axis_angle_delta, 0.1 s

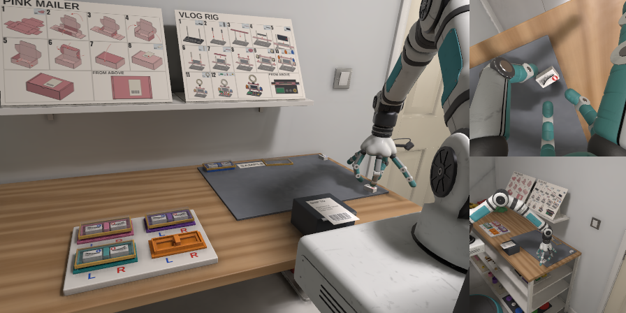R 555 -345 53, 0 0 -100, -26 97 0, 55, tips 0 -35 146, 113 -37 129, 21 29 147, -21 29 146, -113 -36 129. Base. Camera -149 446 453, 87 -36 -34, -37 -93 4

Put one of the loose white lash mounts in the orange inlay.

position: 0.0 0.0 -0.9; gripper: 5.2; thumb: 0.0 0.2 0.0; index: 0.0 0.0 0.0; middle: -0.2 -0.2 0.0; ring: 0.1 -0.2 0.0; little: 0.0 0.0 0.0
base: 0.0 0.0 0.0
